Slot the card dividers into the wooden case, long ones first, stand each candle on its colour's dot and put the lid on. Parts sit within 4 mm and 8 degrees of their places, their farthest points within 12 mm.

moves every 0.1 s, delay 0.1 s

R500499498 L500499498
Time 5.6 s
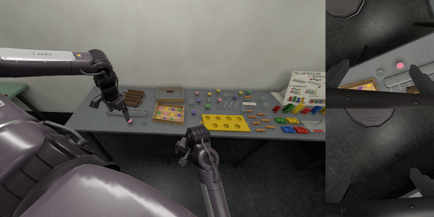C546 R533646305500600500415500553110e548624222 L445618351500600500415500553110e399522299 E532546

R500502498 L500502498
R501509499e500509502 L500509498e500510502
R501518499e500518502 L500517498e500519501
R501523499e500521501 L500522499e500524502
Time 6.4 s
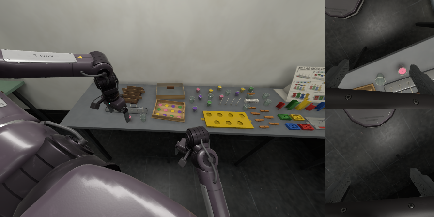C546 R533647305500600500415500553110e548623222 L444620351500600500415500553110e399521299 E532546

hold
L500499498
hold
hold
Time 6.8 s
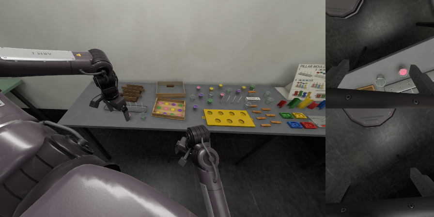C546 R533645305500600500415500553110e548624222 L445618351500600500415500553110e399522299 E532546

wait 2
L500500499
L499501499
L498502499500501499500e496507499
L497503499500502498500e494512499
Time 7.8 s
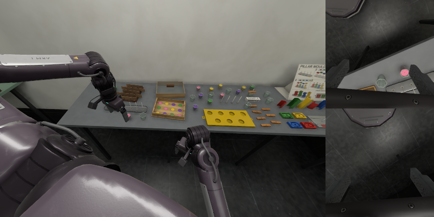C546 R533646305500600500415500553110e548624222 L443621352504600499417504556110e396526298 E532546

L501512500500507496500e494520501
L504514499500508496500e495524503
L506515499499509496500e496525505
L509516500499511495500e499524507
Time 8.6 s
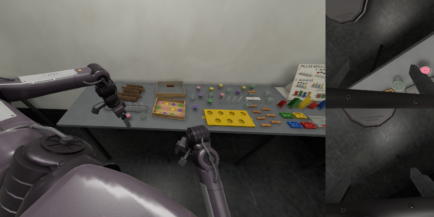C546 R533646305500600500415500553110e548624222 L446632352515599496431514571110e393542298 E532546

hold
hold
hold
R501500500
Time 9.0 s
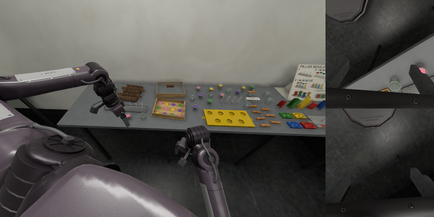C546 R533646305500600500415500553110e548624222 L445631353514599496430513570110e393541299 E532546

R503499502502498498500
R506498507505496496500
R509498512508494494500
R512497518510491491500
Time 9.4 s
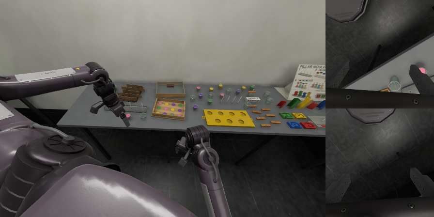C546 R535646308504600505413501549110e552624223 L445631353515599496430513570110e393541299 E532546

R515495524512488488500
R516494528514485487500
R518494530514482486500
R519493530514479484500
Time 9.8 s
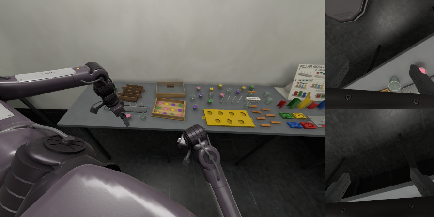C546 R540644318517596523407509535110e562623226 L445631353515599496430513570110e393541299 E532546

R520493530514477483500
R522495528512475482500
R525498523509474482500
R529502517506473482500e549470507
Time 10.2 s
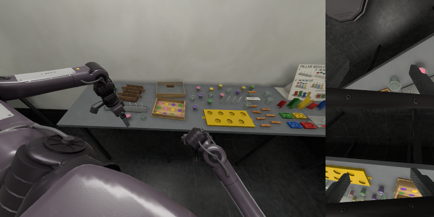C546 R549642332528582550405530504110e581616231 L445631352515599496430513570110e393541298 E532546

R535506511502473483500e550464506
R544510503497475484500e547460500
R553513493493477485500e543457494
R562513482489480487500e540454490
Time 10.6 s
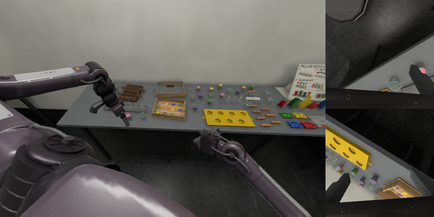C546 R565644338526573563422554469110e603600232 L445631352515599496430513570110e392541298 E532546

R570512472485485489500e536453486
R576509462483489492500e530453482
R578505452481493495500e525454478
R576500444481497498500e520458473
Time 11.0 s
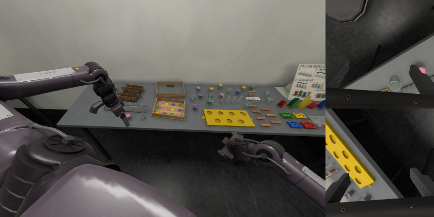C546 R600650324524583551445555437110e623574222 L445631352515599496430513570110e392540298 E532546

R570495438482501501500e515461471
R562491433482505503500e510467472
R552488433484507506500e506471472
R540488434486508508500e503476472
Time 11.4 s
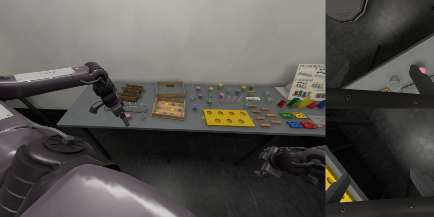C546 R627648300524593529443537427110e627561211 L444631353514599496430513570110e392540298 E532546

R530487438488509509500e501482473
R521488444491510509500e500485475
R513489452493509509500e499489479
R506490460494508509500e498492484 Le502501503
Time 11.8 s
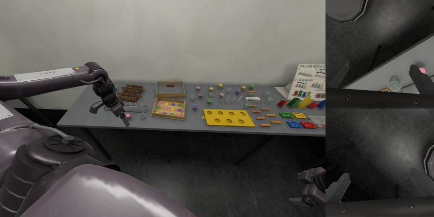C546 R642643273513599509429516431110e628552197 L444631353514599496430513570110e392541299 E532546

R503493468496507508500e497494488
R501494476497505506500
R499495484498504504500
R499498491
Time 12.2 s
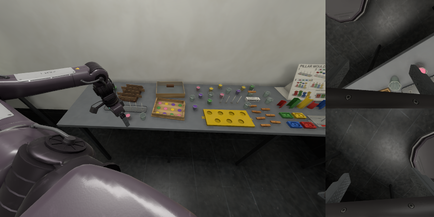C546 R644639258501600501421501439110e626550188 L445631353514599496430513570110e392540299 E532546

hold
hold
hold
hold
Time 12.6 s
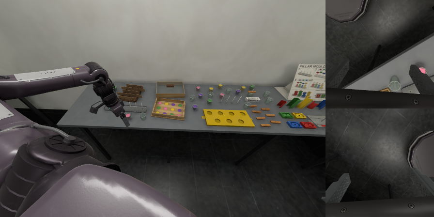C546 R644639257500600500420500440110e626550188 L445631353514599496430513570110e392540299 E532546

L500501499500501500500
L502503499500503499500
L504505499500504498500e501511504
L506508499500506498500e502515506
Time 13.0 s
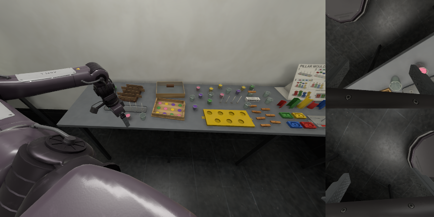C546 R644639257500600500420501440110e626550188 L445632353515599496431514571110e392541299 E532546

L509509500501508498500e503516508
L511511501501510498500e504517510
L513511502501512498500e506516513
L514512501501514498500e508515515
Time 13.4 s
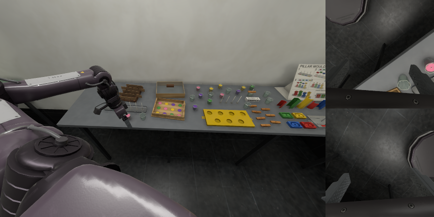C546 R644639257500600500420501440110e626550188 L449636354517598494441515579110e393547302 E532546

L516510503501516498500
L517509504502517499500
L516507506503518501500e513512518
L515505508503518502500e515509519
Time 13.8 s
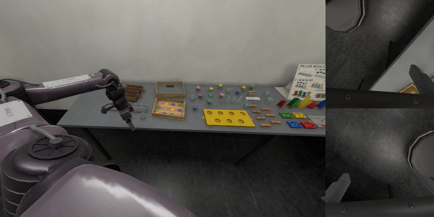C546 R644639257500600500420501440110e626550188 L456641355518598492462515591110e396553308 E532546

L513503509504518502500
L511501511504518503500e515503518
L508498512504517504500e516493519
L505494514505517505500e516488517
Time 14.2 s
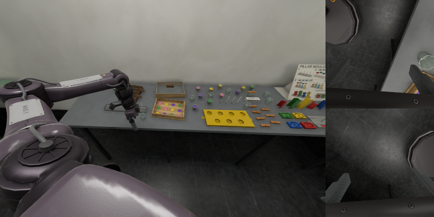C546 R644640257501600500420501440110e626550188 L462643359512599492488509599110e403556315 E532546

L503494513505515505500e514490513
L501495511504512504500e512493510
L499494510504509504500
L498495508503507503500
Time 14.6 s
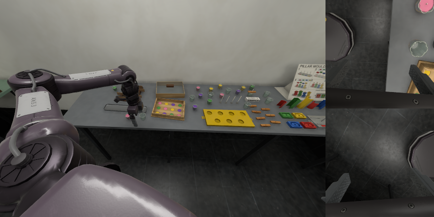C546 R644640256500600500420501440110e626550188 L464641366504600497511503599110e408552320 E532546

L499496506502505502500
hold
hold
L499499499
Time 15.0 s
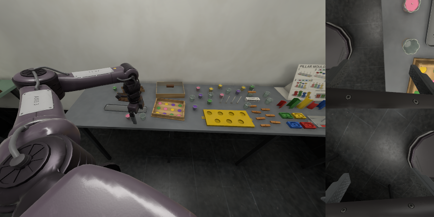C546 R644640256500600500420501440110e626550188 L463640369500600500519500598110e410551322 E532546

Le505493504
Le505493504
Le505496503
hold
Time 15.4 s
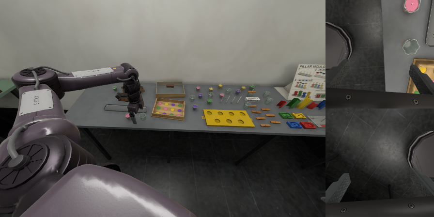C546 R644640256500600500420501440110e626550188 L463640369500600500518500598110e410551322 E532546

L499501501500500500460
L499504508500500501460e509496507
L499510517500501501460e516497512
L500515529500503500500e522501516
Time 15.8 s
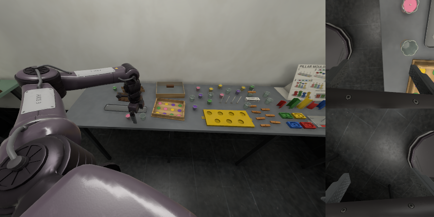C546 R644640257501600500420501440110e626550188 L463641372500600500519500598103e411550323 E532546

L499518533500504500460e527504517
L499514526501503500460e521504513
L499508515501501500460e515502508
L499502505501500500466
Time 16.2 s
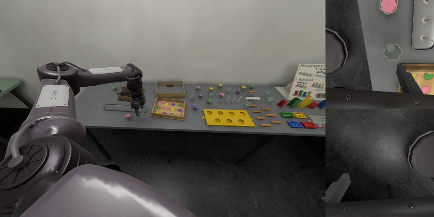C546 R643639256500600500420500440110e626550187 L463648384500600500523501597055e420550329 E532546

L499499500
hold
hold
hold
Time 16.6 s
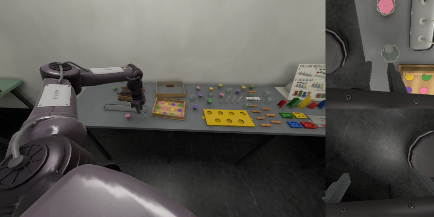C546 R644639256501600500420501440110e626550187 L463648385499600500523500597028e422551330 E532546

hold
hold
R499499498
hold
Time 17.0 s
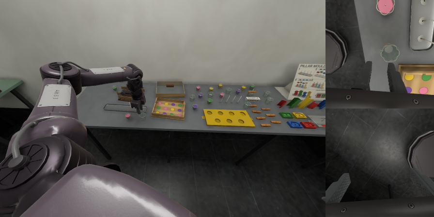C546 R643639256500600500420500440110e626550187 L463648385499600500523500597028e422551330 E532546

hold
hold
L499499498
hold
hold
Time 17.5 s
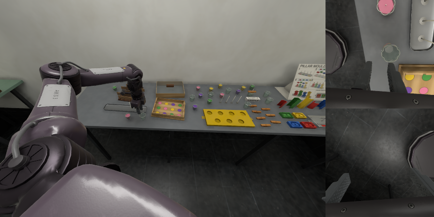C546 R643639256500600500420501440110e626550187 L463648385499600500523500597028e421551330 E532546

hold
L499499499 B503502500
B508506501
B514512502
B521517504
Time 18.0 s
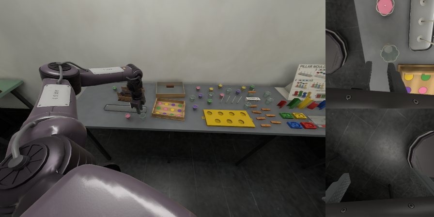C546 R644639257500600501420501440110e626550189 L463647385499600501523500597028e421551331 E532546

R498499503499500500500 B528522504
B533526505
B537529506
B540532506
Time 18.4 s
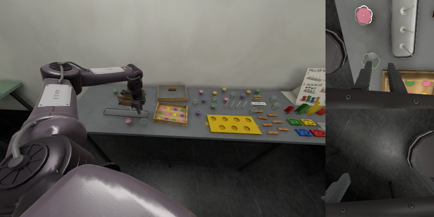C546 R644639257500600500420500440110e626550189 L463648385499600500523500597028e422551330 E532546

B543534506
B545536507
B547538508
B548538507
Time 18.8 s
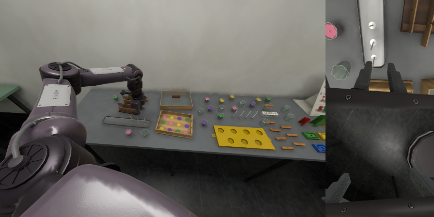C546 R644639257500600500420500440110e626550188 L463648385499600500523500597028e421551330 E532546

B548538507
B546537507
B543535507
B540532506
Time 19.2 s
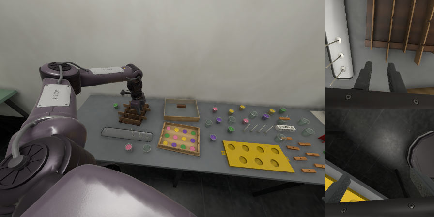C546 R643639256500600500420500440110e626550187 L463648384499600500523500597028e421550329 E532546

B536529505
B532525505
B527521504
B521517503
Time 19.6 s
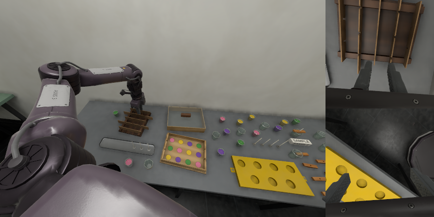C546 R643639256500600500420500440110e626550186 L463648384500600500523500597028e421550328 E532546

B515512502
B508506502
hold
hold
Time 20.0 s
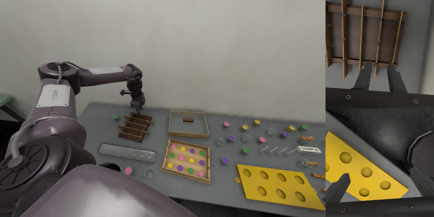C546 R643639255500600499420500440110e626550186 L463648384500600500523500597028e421550328 E532546

hold
hold
hold
hold
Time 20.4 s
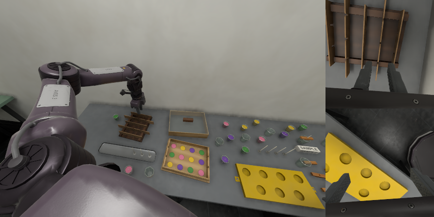C546 R644639257500600500420500440110e626550188 L463648385499600500523500597028e421551330 E532546

hold
hold
hold
hold
